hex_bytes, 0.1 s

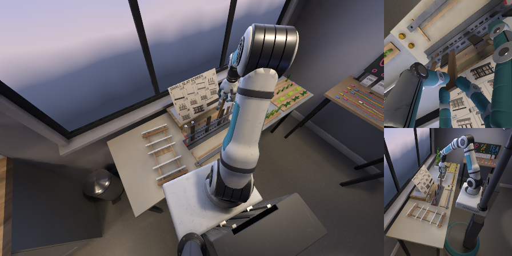R 212 642 636, 0 100 0, -55 0 84, 17, tips 0 -11 141, 89 -29 145, 15 11 145, -16 12 144, -89 -29 145. Base. Camera 1015, 0 83 55, 100 0 0

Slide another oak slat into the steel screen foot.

80380A82F800800800FCC800800800800800800800800800800800800800800800800800800
